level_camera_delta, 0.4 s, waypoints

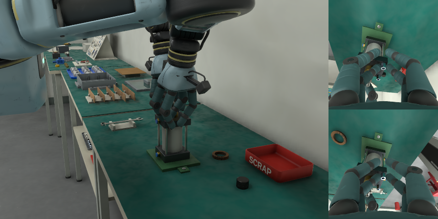R 16 233 694, -14 97 18, -81 -1 -59, 8, tips 18 -12 131, 19 12 131, -19 12 131, -19 -12 131. L 21 233 794, 14 97 -18, 81 -1 59, 8, tips 18 11 131, 19 -13 131, -19 -12 132, -19 13 132. Base. Camera 359, 0 29 96, 100 1 0

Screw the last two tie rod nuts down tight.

R484500497500595499492t500512494i500480489m500479489r500522488 L515501503499594501497t500499499i500503500m500502499r500497499 B500500500
